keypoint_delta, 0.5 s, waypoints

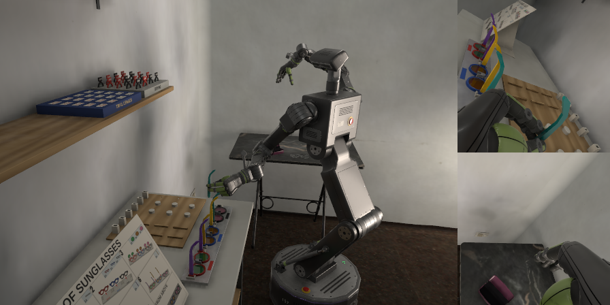R 354 329 2197, 0 100 0, -65 0 76, 96, tips 15 -12 123, 21 106 124, 4 106 125, -13 107 122, -28 104 102. L -72 672 1401, -94 31 15, 16 0 99, 0, tips 15 -39 125, 25 -52 126, 8 -54 125, -10 -43 56, -22 -42 51. Base. Camera 782, 0 34 94, 100 -1 0

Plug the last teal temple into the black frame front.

R500500500500500500500500500 L570516483500500500500500500t507459476i493522489m497518489r500500500l501501500
